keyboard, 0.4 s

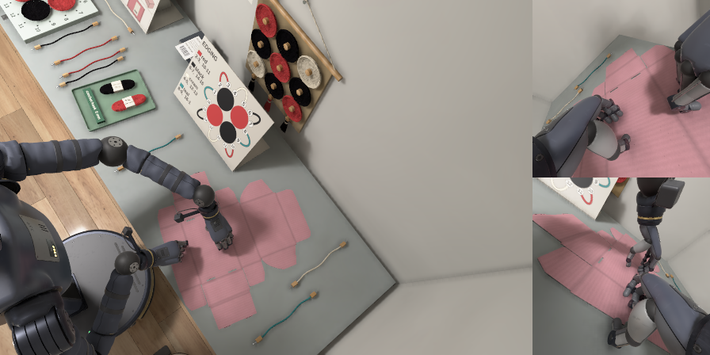R -100 1366 200, 18 98 7, 91 -19 37, 27, tips 17 17 107, 16 74 108, 6 43 74, -10 40 66, -21 39 59. L 42 1353 249, 3 100 -2, -53 3 84, 38, tips 15 -31 121, 19 -86 125, 4 -81 124, -12 -85 122, -27 -87 110. Camera 2169, 16 93 34, 99 -17 0

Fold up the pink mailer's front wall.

R> x16 thumb 0 2 -1 L> z42 thumb 1 17 -2 index 0 1 0 middle 0 -2 0
